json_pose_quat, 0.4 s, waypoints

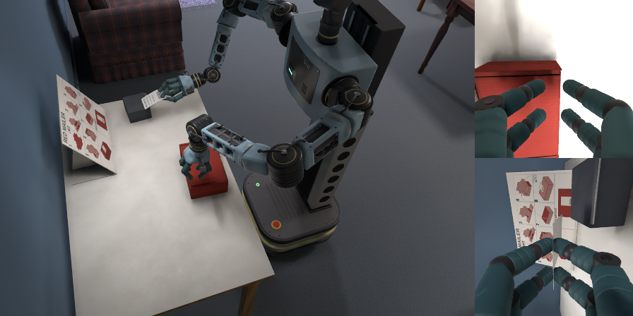R 528 -350 775, 98 5 -20, -20 -1 -98, 0, tips 19 -6 130, 19 5 130, -19 5 130, -19 -7 130. L 511 86 788, 12 0 -99, 99 -6 12, 17, tips 19 17 131, 19 -17 131, -19 -16 131, -19 16 131. Base. Camera 675 832 1839, -24 -57 -79, -94 33 5
{"right": {"position": [0.528, -0.350, 0.775], "rotation": [0.461, -0.561, 0.532, -0.435], "gripper": 0.000, "thumb": [0.019, -0.006, 0.130], "index": [0.019, 0.005, 0.130], "middle": [-0.019, 0.005, 0.130], "ring": [-0.019, -0.007, 0.130]}, "left": {"position": [0.511, 0.086, 0.788], "rotation": [0.043, 0.727, 0.684, 0.043], "gripper": 0.017, "thumb": [0.019, 0.017, 0.131], "index": [0.019, -0.017, 0.131], "middle": [-0.019, -0.016, 0.131], "ring": [-0.019, 0.016, 0.131]}, "base": [0.000, 0.000, 0.000]}

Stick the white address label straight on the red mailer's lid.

{"right": {"position": [0.493, -0.223, 0.781], "rotation": [0.441, -0.557, 0.554, -0.434], "thumb": [0.019, 0.002, 0.126], "index": [0.019, -0.006, 0.124], "middle": [-0.019, -0.006, 0.124], "ring": [-0.019, 0.007, 0.124]}, "left": {"position": [0.511, 0.085, 0.788], "index": [0.019, -0.016, 0.131], "middle": [-0.019, -0.017, 0.131], "ring": [-0.019, 0.017, 0.131]}}
